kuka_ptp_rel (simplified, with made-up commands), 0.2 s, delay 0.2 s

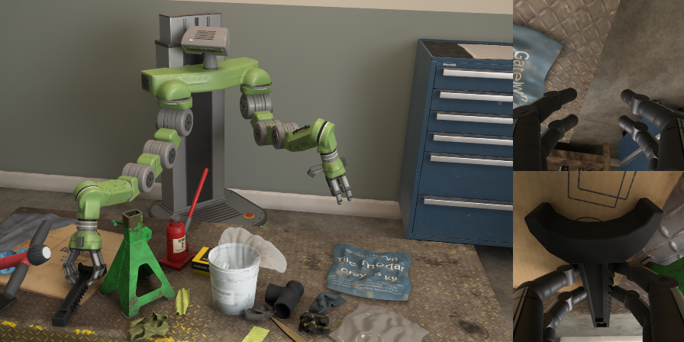R joints 55 59 10 39 153 102 47, 509 -770 29, 29 -27 -92, 69 72 0, 29, tips 18 -23 146, 18 22 146, -18 22 146, -18 -22 146. L joints -16 64 29 25 38 -146 38, 703 106 155, 16 30 -94, -88 47 0, 51, tips 18 34 147, 18 -34 147, -18 -34 147, -18 34 147. Torso joints 151. Camera 1984 -1276 1008, -73 57 -38, 61 79 2

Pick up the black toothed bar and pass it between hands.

R: PTP_REL {A1 0.31, A2 -5.39, A3 4.27, A4 4.65, A5 -2.46, A6 5.08, A7 -2.55}
R: GRIP(13.1)
R: SET_ring({ring_x 0.0, ring_y -1.0, ring_z 1.2})
L: PTP_REL {A1 -0.01, A2 0.02, A3 -0.06, A4 0.01, A5 -0.04, A6 0.04, A7 -0.02}
L: GRIP(51.9)
